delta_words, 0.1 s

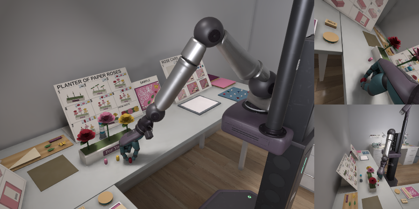R -127 619 753, 0 100 0, -100 0 -4, 4, tips 15 33 124, 16 59 125, 6 44 71, -10 40 63, -21 39 57. Base. Camera 645, -1 44 90, 100 2 0

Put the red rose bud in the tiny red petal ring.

R up 28 close 3t500503499i501497499m500500500r500500500l500500500 B500500500
